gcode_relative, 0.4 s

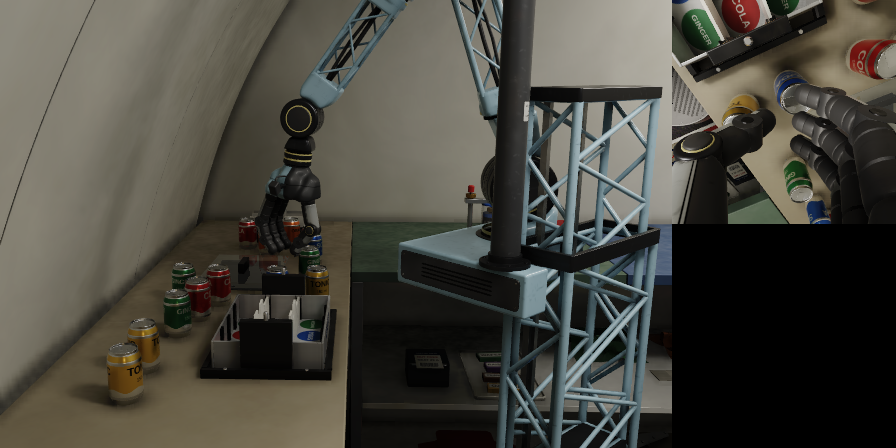R 424 319 994, 10 8 -99, 92 37 13, 16, tips 0 -21 176, 30 19 178, 0 18 178, -30 19 178. Base. Camera -753 1198 1362, 74 -64 -22, -65 -76 0

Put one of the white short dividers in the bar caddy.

G91 G1 X79.8 Y-55.0 Z-3.3 A0.3 B0.6 C-9.0 S15.8
